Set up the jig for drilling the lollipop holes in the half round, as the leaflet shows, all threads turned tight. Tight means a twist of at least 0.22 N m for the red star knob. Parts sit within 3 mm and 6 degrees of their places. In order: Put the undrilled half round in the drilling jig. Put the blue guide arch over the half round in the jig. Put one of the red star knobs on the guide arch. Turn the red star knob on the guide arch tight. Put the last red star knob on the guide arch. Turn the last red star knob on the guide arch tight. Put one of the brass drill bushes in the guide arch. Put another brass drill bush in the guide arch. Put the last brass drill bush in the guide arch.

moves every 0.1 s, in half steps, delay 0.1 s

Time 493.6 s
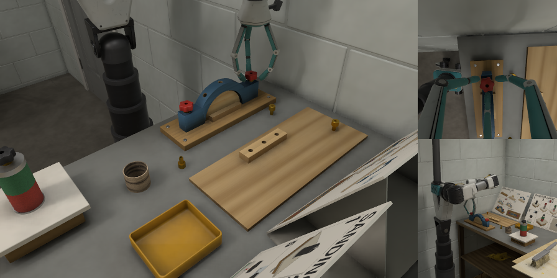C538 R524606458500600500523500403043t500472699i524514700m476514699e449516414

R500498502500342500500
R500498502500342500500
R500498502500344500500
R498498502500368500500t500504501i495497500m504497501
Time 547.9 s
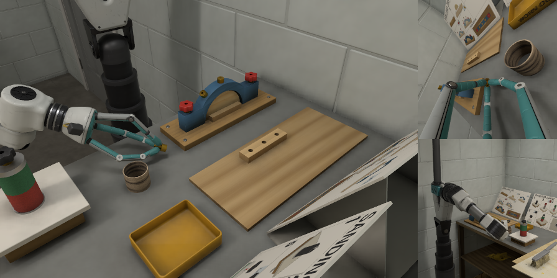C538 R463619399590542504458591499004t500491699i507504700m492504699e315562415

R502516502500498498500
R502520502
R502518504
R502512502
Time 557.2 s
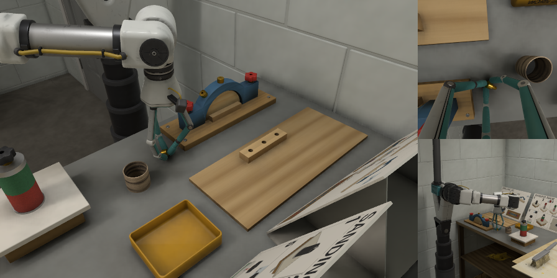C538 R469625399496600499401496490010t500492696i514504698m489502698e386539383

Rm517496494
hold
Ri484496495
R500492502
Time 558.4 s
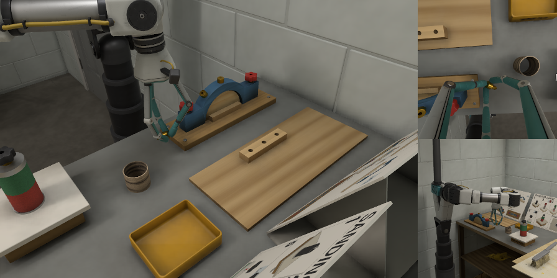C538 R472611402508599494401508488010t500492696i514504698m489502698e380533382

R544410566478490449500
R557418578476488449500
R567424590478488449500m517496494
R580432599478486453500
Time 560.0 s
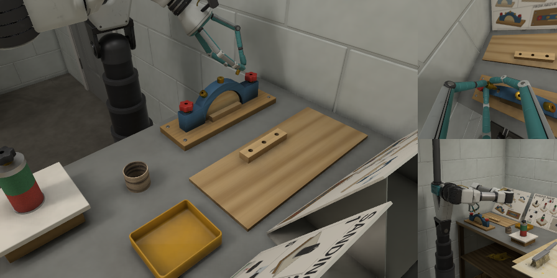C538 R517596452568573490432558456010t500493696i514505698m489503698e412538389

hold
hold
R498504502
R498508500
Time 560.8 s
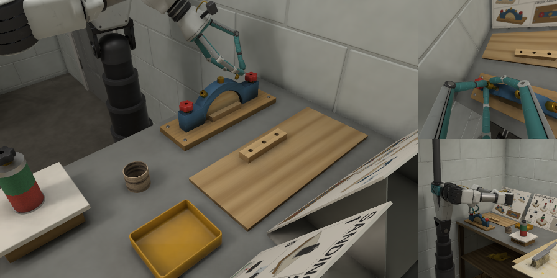C538 R516599452568572491432558455010t500493696i514505698m489503698e411540389

R496510498
R494508498
hold
hold
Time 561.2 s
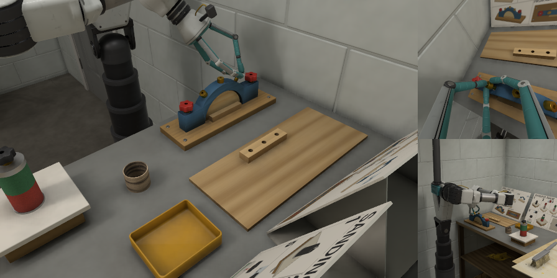C538 R515601451568573490432558455010t500493696i514505698m489503698e411541389

hold
hold
R498504500m518497494
R496508498
R494512496
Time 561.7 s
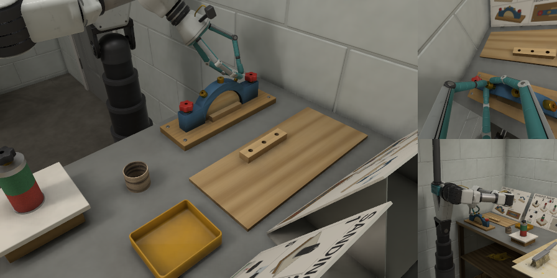C538 R515601451568573490432558455010t500493696i514505698m489503698e410541389

R494512496e486502494
Re488498494
R498504500
Rm517499494
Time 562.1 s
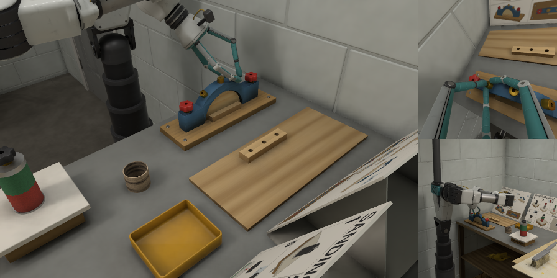C538 R514603450568573490432558455009t500493696i514505698m489502698e409542388

hold
hold
Rt500502499i491498497m509500497
Rt500501500i499500500m500500501
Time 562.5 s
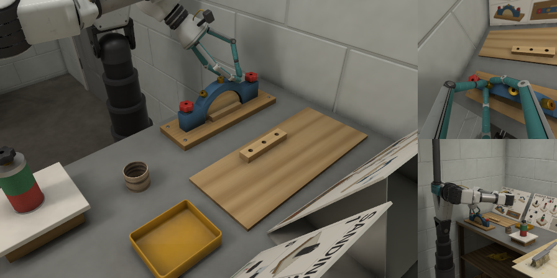C538 R514603450568573490432558455009t500492696i514505698m489502698e408542388

R500500502t500499500i501500500m499501500
Rt500498500i501501500m499502500
Rt500497500i502502500m499503500
Rt500497500i502502500m498503500
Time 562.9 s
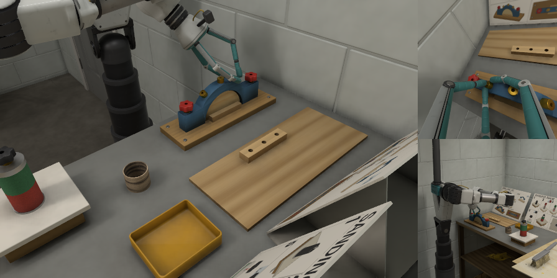C538 R514604450568573490432558455013t500491696i516505699m487501698e408542388

Rt500493501i504505500m494508501
Rt500492503i505507501m493510502
Rt500493502i505508501m493512502
Rt500495502i504508502m493513503
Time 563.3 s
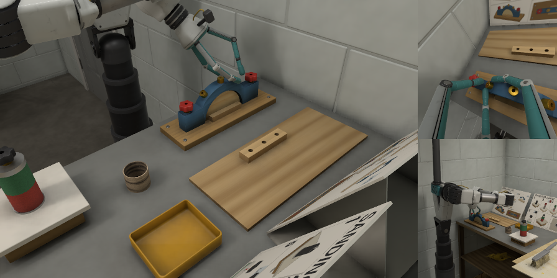C538 R514603450568572490432558455024t500482698i519508698m484504698e409542388

Ri502507502m493514503
Ri500505501m493515503
R500498502m492516503
R502492506i498501499m492517503
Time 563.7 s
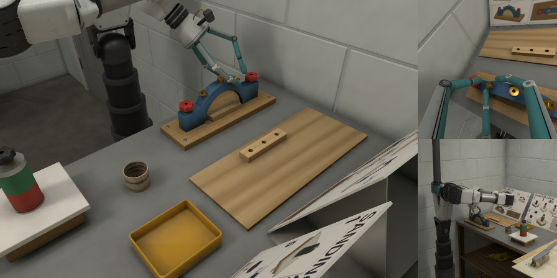C538 R514603450568572490432558455032t500479700i523515701m483505698e409542388

R500470510i497499499m492517503
R496440514498502500500i497498499m492516503
R484406515496504498500t500493500i503501500m488517502
R468382511494504496500t500488500i509503500m491503500e502424494
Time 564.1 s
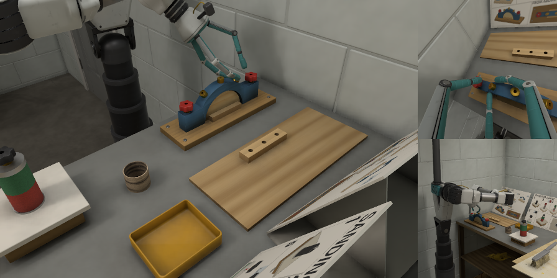C538 R514598451568572490432558455041t500478700i521515700m475522701e410540388

R458386507494504496500t500484500i514506500m491498499
R456410504494504498500t500487500i511505500m494496499
R466442501m497498499
hold
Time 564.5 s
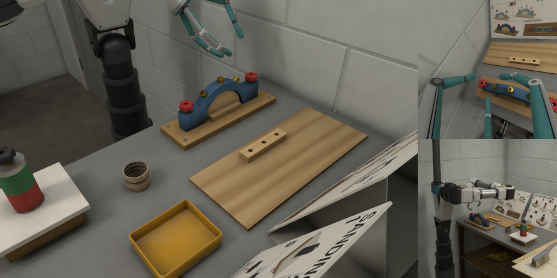C538 R508581451569571486432558455068t500460700i535520700m465522700e410529387

hold
hold
hold
hold
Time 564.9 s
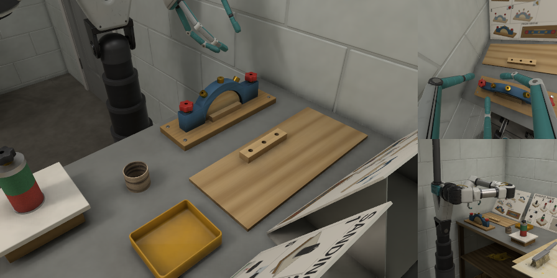C538 R506579451569571485432557455070t500459700i536521700m465521700e409526387

hold
hold
hold
hold
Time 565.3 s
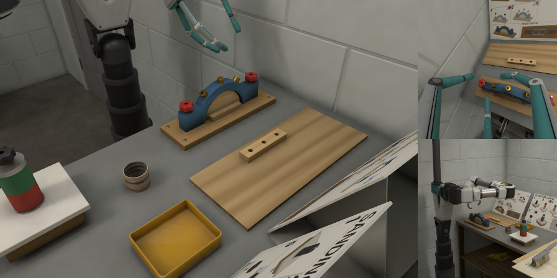C538 R506579451569571485432557455070t500459700i536521700m464521700e409526387

hold
hold
hold
hold
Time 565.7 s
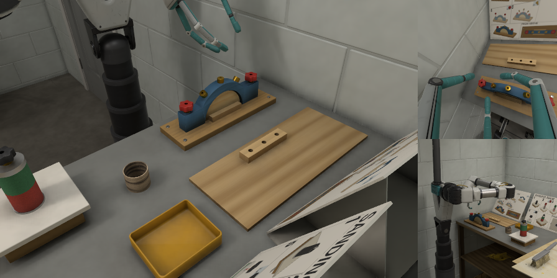C538 R506579451569571485432557455070t500459700i536521700m464521700e409526387

done
